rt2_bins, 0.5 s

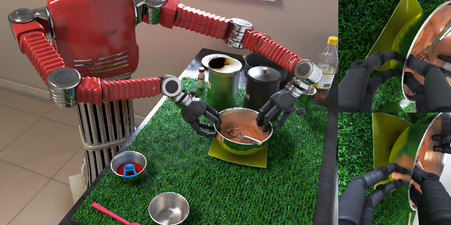R 510 302 906, 35 60 -72, 36 62 70, 0, tips 18 -5 145, 18 8 146, -18 9 146, -18 -6 146. L 557 475 907, 0 -57 -82, 0 -82 57, 0, tips 18 7 146, 18 -6 145, -18 -6 146, -18 6 147. Camera 1340 -186 1690, -75 28 -60, 36 93 -1

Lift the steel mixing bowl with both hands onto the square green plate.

0 128 128 126 128 128 128 255 128 128 129 128 127 127 128 128 128 128 128 128 128 128 127 128 128 128 255 128 128 128 128 128 128 128 128 128 128 128 128
